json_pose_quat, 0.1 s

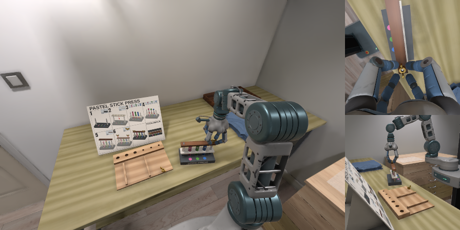R 457 -239 145, 0 1 -100, 39 -92 -1, 32, tips 0 -26 156, 24 0 155, 0 25 156, -23 0 155. Base. Camera 22 136 724, 75 -24 -61, -31 -95 0
{"arm": {"position": [0.457, -0.239, 0.145], "rotation": [0.003, -0.980, -0.200, 0.001], "gripper": 0.032, "thumb": [0.000, -0.026, 0.156], "index": [0.024, 0.000, 0.155], "middle": [0.000, 0.025, 0.156], "ring": [-0.023, 0.000, 0.155]}, "base": [0.000, 0.000, 0.000]}

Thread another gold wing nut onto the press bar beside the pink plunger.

{"arm": {"position": [0.458, -0.239, 0.148], "rotation": [0.003, -0.981, -0.195, 0.001], "gripper": 0.034, "thumb": [0.000, -0.026, 0.157], "index": [0.027, 0.000, 0.157], "middle": [0.000, 0.027, 0.157], "ring": [-0.026, 0.000, 0.157]}, "base": [0.000, 0.000, -0.001]}
